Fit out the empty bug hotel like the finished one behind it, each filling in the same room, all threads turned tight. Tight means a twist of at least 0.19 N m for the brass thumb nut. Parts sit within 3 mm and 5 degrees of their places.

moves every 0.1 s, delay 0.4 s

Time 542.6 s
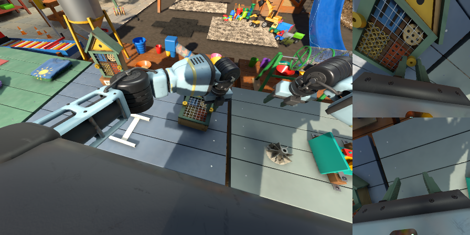C557 R608603335512594532595498469059e627554244 L541616336501600500599500516023e470558307 E515556

L501500500500556499500
L501500500500556499500
L501500500500556499500
L501500500500556499500
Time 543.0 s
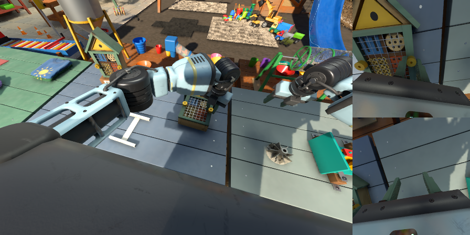C557 R608603335512594532595498469059e627554244 L541616336500600500579500439023e470557307 E515556

L501499500500556499500
L501499500500556499500
L501499500500556499500
L501499500500556499500
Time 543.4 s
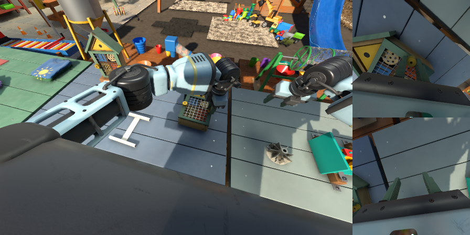C557 R608603334512594532595498469059e627554244 L541616336500600500509500400023e470555307 E515556

L501499500500555499500
L501499500500555499500
L501499500500556499500
L500499500500556499500
